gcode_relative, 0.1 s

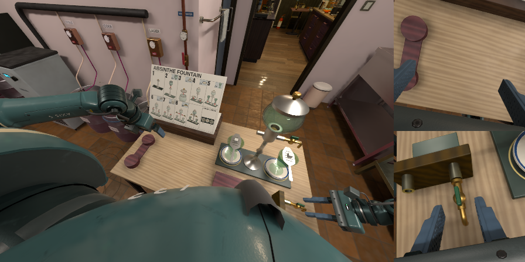R 354 -330 78, 0 67 -74, 100 0 0, 40. L 366 331 242, 34 0 -94, 0 -100 0, 110. Base. Head 20 49. Camera 102 28 642, 62 23 -75, 35 -94 0

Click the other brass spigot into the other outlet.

M100 (base) 0.0 -0.6 0.0
